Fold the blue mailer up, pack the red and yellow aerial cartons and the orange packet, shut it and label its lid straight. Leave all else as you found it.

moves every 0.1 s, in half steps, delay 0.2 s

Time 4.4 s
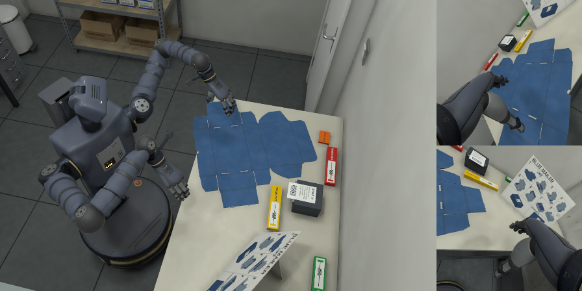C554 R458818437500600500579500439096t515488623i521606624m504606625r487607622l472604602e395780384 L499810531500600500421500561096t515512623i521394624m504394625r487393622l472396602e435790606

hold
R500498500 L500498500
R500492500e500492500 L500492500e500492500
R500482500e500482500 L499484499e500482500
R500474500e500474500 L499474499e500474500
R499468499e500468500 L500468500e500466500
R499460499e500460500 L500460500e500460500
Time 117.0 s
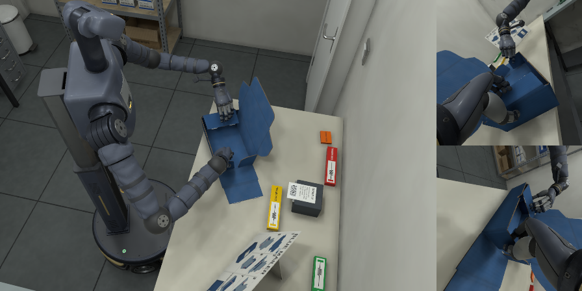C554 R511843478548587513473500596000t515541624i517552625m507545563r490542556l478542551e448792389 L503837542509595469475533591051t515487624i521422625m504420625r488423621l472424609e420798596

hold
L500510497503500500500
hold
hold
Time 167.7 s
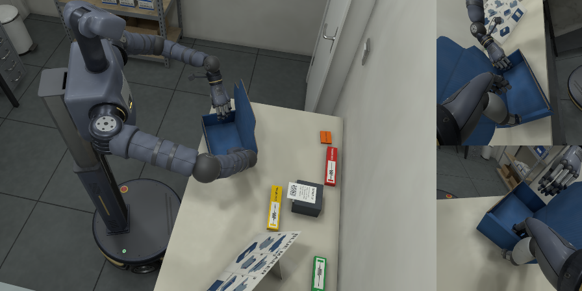C554 R515848480499600501467499594020t515529624i521564625m504564625r487565621l473567609e489748413 L498825538501600498469503595061t515495625i521419626m504420625r487418622l473416609e427785605

L510574519t500489500i500506500m500505500r500506500l500505500
L504566507t500489500i500505500m500504500r500505499l500505500
L500548503t500489500
L500524500t500498499i500504499m500503499r500502500
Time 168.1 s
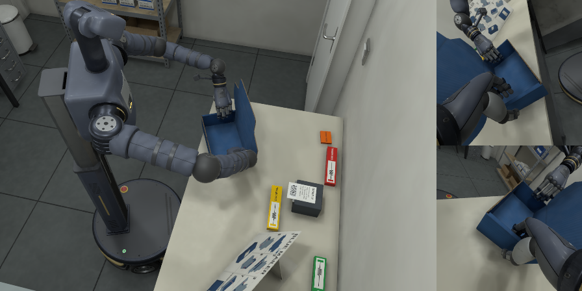C554 R515848480499600501467499594020t515529624i521564625m504564625r487565621l473567609e489748413 L500838545500600499479500598033t515482624i521433626m504434625r487433622l473430609e428787604

L500506500t500499500i500501500m500501500
Lt500497500i500502500m500501500
Rt500504500i500496500m500495500r500496500l500495500 Lt500490498i500504499m500502499r500506500l500506500
Lt500496500i500505500m500505500l500505500
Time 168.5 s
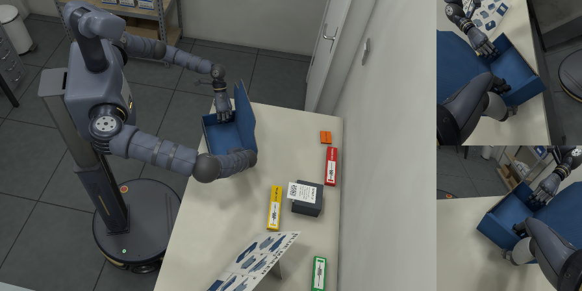C554 R515848480499600501467499594020t515529624i521564625m504564625r487565621l473567609e489748413 L501845546500600500479500598023t515474624i521436625m504436625r487435622l473433609e427789602

Rt500504500i500496500m500495500r500496500l500495500 Lt500497500i500504500r500506500l500505500
Rt500503500i500495500m500495500r500496500l500495500 Lt500499501i500503501m500504501r500506500l500505500
Rt500503500i500495500m500495500r500496500l500495500 Lt500497500i500505500m500505500r500506500l500505500
Rt500503500i500499500m500495500r500495500l500495500 Lt500497500i500505500m500505500r500501500l500505500
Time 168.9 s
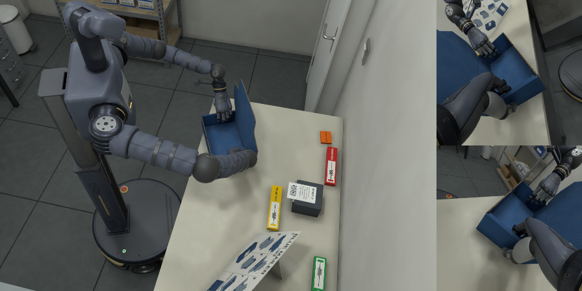C554 R515848480499600501467499594012t515533624i521561625m504559625r487561621l473562609e489748413 L501844546500600500479500598013t515468624i521441625m504440625r487441622l472438609e427789602

Rt499500500i500499499m500499499r500495500l500495500 Lt500496501i500505500m500506500l500505500
Rt500506498i500495498m500498498r500494500l500496500 Lt500495499i500503499m500501499r500503499l500504500
Rt501513495i500491497m500496497 Lt501487496i499507497m500502498
Rt502518493i499489496m500494497r501497499 Lt502480492i499510495m500504497r501504499l501502499
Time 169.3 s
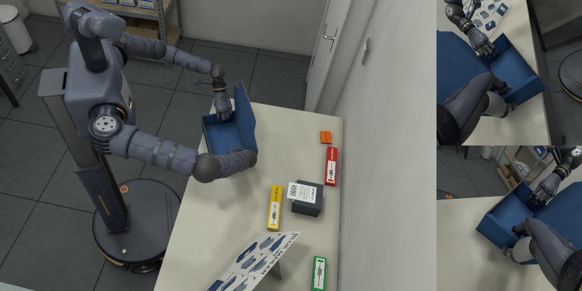C554 R515848480499600501467499594007t515535624i521558626m504556626r487556621l472556609e489748413 L501844545500600500479500598007t515466624i521444626m504444626r487444622l472444609e427789602

Rr501496498 Lt502481492
Lt502480492i500512495m501507497
hold
Li499512496
hold
R500488500 L499490501
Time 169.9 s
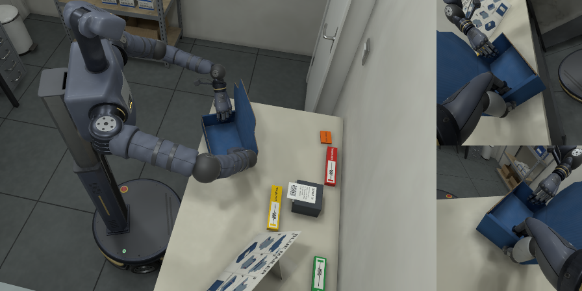C554 R515848480499600501467499594005t515537623i520557625m504556625r487553622l472553609e489748413 L501844545500600500479500598004t516465624i522445625m504445625r488445622l472446609e427789602

R500462500e497478483 L499462501
R501436499 L501434501
R500420497 L500420500
R497414497 L500414500
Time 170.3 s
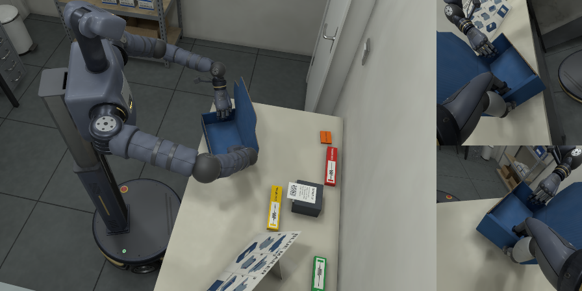C554 R515843480500600501467499594004t515537623i520557625m504556625r487554622l472553609e488746411 L501839546500600500479500598004t516465624i521445626m504445625r488445622l472446609e427788603

R499412499 L500410503
R500410500e488452473 L499408501
R500408500 L501408501
R500408497 L500408500
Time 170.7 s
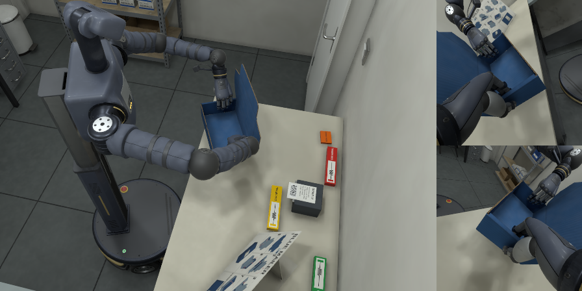C554 R515824480500600501467499594004t515537623i520557625m504556625r487554622l472553609e487733407 L501821545500600500479500598004t516465624i521445626m504445625r488445622l472446609e429783606

R500408497 L500408500
R499422499 L500422500
R499458499 L500458503
L500488503
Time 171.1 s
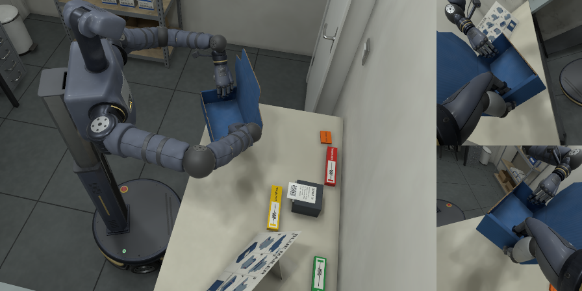C554 R515805480500600501467499594004t515537623i520557625m504556625r487554622l472553609e484723402 L501801545501600500479500598004t516465624i521445626m504445625r488445622l472446609e433776608

L501498501
Rr501495498
B500500502
R499500499 B498500508
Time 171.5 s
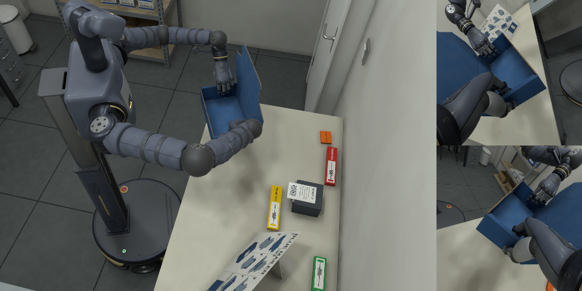C554 R515801480500600501467499594004t515537623i520557625m504556625r487554622l472553609e483720401 L501798545500600500479500598004t516465624i521445626m504445625r488445622l472446609e435774609

B496500518
B494500530
R497500503 L497500506m500506498r500504498l502501500 B493500540
B491500549
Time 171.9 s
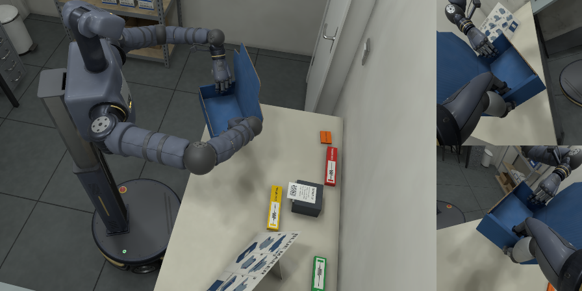C554 R515802484499600501464499593004t515537623i520557625m504556625r487554622l472553609e485720403 L498798549500600500476500597004t516465624i521445626m504445625r488445622l472446609e431774610

B489499557
R499500501 L497500503 B487499565
B486499570
B485499574
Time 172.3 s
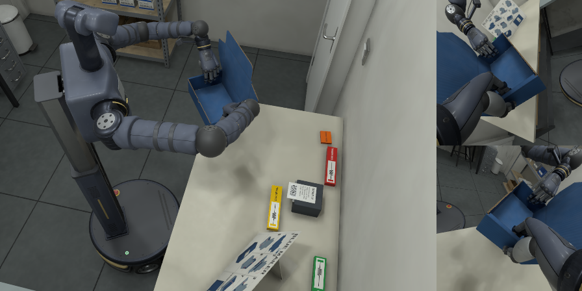C554 R510802504499600501450499586004t515537623i520557625m504556625r487554622l472553609e492720418 L483798565500600500461500592004t516465624i521445626m504445626r487445622l473445610e410774614

Rt501515494m501495498r501494497 B484499577
B484499579
B484499580
Ll500501499 B485499578
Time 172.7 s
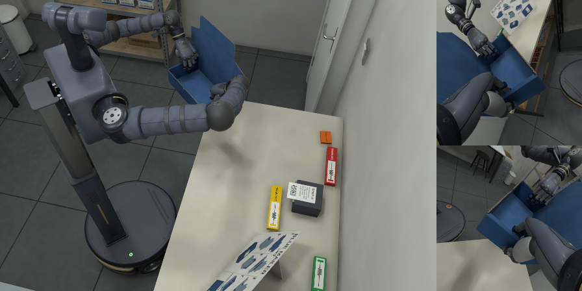C554 R497802530499600501431499573005t515537623i520557625m504556625r487553622l472553609e499720442 L456798584500600500441500581004t516465624i521445626m504445626r487445622l473445610e375774615

B485499575
B486499570
B487499565
B489499557
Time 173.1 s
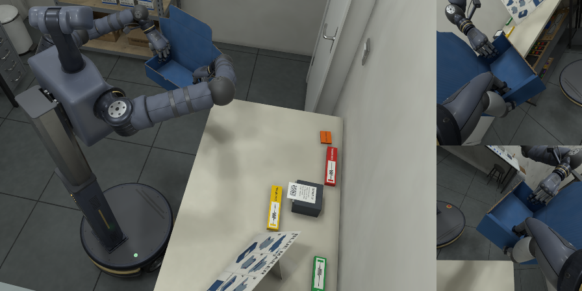C554 R478802553499600500416499555005t515537623i520557625m504556625r487553622l472553609e501720469 L426798596500600500424500565004t516465624i521445626m504445626r487445622l473445609e339774608

B490499549
R503500497 B492499540
B494500530
L503500500 B496500519
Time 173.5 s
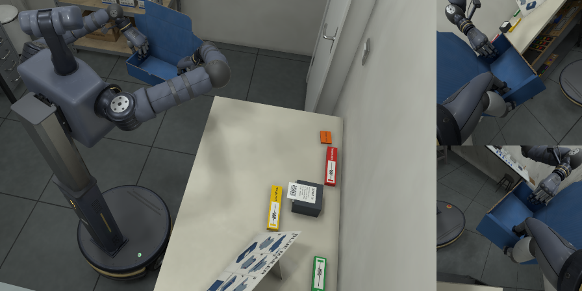C554 R461801567499600500408499540005t515537623i520557625m504556625r487553622l472553609e498720488 L403798601500600500414501551004t516465624i521445626m504445626r487445622l473445609e314774596

R506502497 B498500509
B505500502
L503502500 B516500499
B530500500
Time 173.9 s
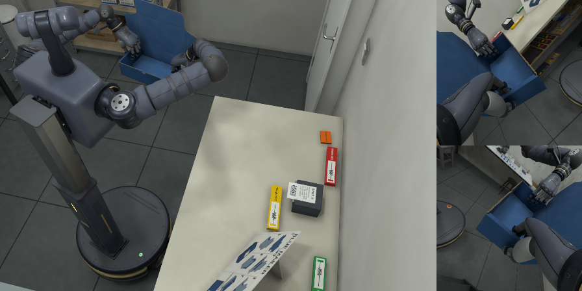C554 R456801570499600500406499535005t515537623i520557625m504556625r487553622l472553609e496720495 L396798601501600500412501547004t516465624i521445626m504445626r487445622l473445609e305774591

L504506510499500501500 B541500501
Lm500506497r501503499l499500500 B550500501
B556500501
B560500501
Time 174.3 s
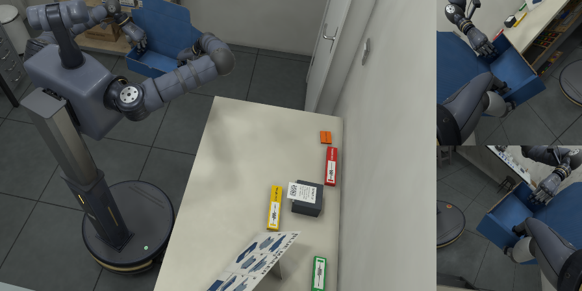C554 R462801579499600501407499536005t515537623i520557625m504556625r487553622l472553609e502720505 L402798610500600500412500547004t516465624i521445626m504445626r487445622l473445609e312774601

L499498499 B559500500
Lt501481493l501501500 B554500500
B547500500
B538500500
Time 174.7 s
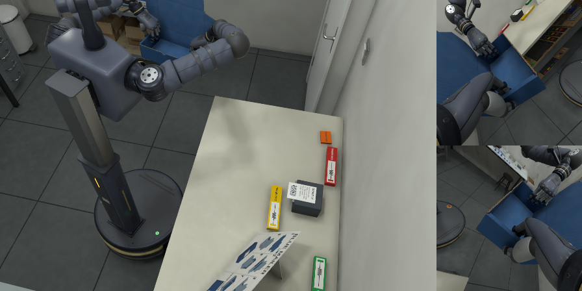C554 R477802604499600500407499536005t515537623i520557625m504556625r487553622l472553609e515720526 L417798635500600500412500547004t516465624i521445626m504445626r488445622l472445609e325774623

B526500500
B512500500
B503500498
B500500494
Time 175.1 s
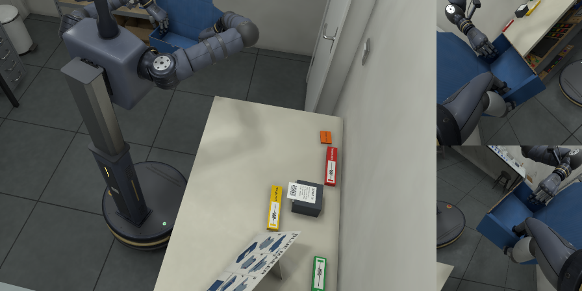C554 R485802617499600500407499535005t515537623i520557625m504556625r487553622l472553609e524720541 L425799648500600499412500547004t515465624i521445626m504445626r488445622l472445609e334774637

B500500487
B500500481
B501500475
R504502499 L504502501 B502500470
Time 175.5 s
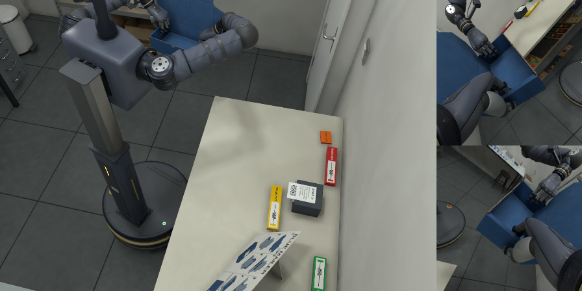C554 R486801614499600500407499538005t515537623i520557625m504556625r487553622l472553609e525720539 L427798646500600500413500549004t515465624i521445626m504445626r488445622l472445609e336774639

Rt501515495i500491497r501494497 B502500465
B502500460
B502500455
R503500497 B502500450
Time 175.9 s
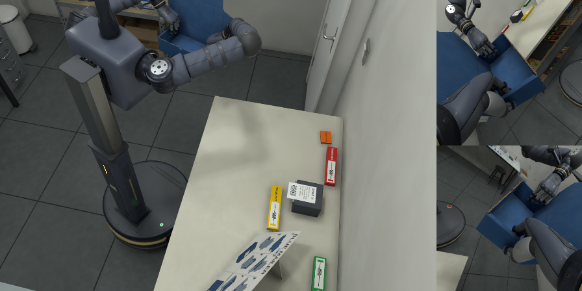C554 R496802605499600500411499546005t515537623i521557625m504556625r487553621l472553609e526720528 L440798643500600500418500557004t515465624i521445626m504445626r488445622l472445609e347774644

B503500446
L501500499 B503500442
B503500437
B503500433
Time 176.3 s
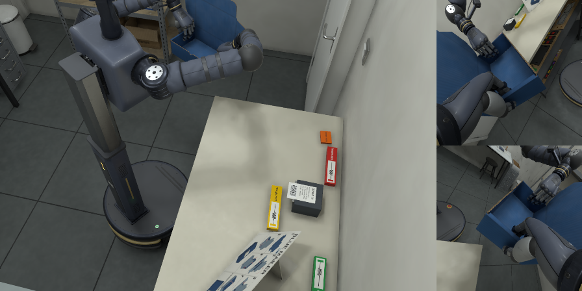C554 R508801589499600500420499560005t515537624i521557625m504556625r487553621l472553609e526720509 L459798635500600500428500569004t515465624i521445626m504445626r488445622l472445609e366774650

B503500430
B504499427
R500500497 B504499424
B504499422
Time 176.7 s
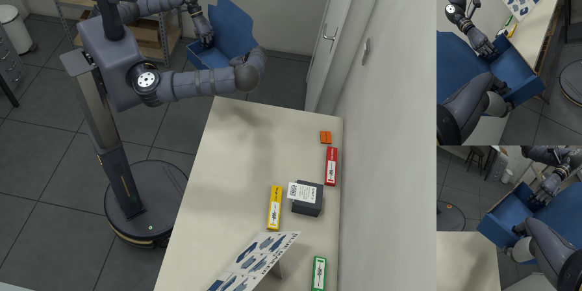C554 R520801565499600501434499575005t515537624i521557625m504556625r487553621l472553609e521720484 L482798620500600500444500583004t515465624i521445626m504445626r488445622l472445609e393774654

B504499420
B504499418
B504499416
B504499415
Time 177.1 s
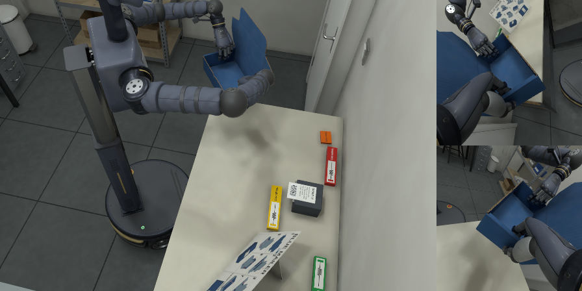C554 R528801535499600501453499588005t515537624i521557625m504556625r487553621l472553609e510720456 L504798598500600500465500594004t515465624i521445626m504445626r488445622l472445609e425774652

B504499415
B504499415
B504499415
B504499415
